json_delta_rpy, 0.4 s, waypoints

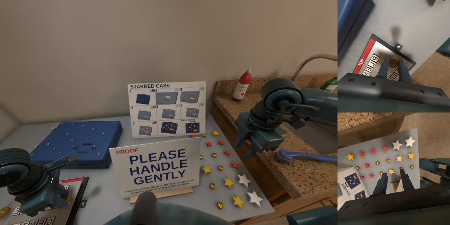R 303 -291 194, 0 0 -100, -100 1 0, 35. L 294 306 78, 0 -1 -100, -94 -35 0, 25. Base. Camera 114 -14 537, 77 -12 -62, -16 -99 0

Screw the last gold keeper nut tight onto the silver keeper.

{"right": {"position": {"x": -0.1, "y": -0.1, "z": 0.0}}, "left": {"position": {"x": 0.1, "y": 0.0, "z": -7.8}, "grip": 0.01}, "base": {"forward": -0.1, "left": 0.1, "turn_left": 0.0}}
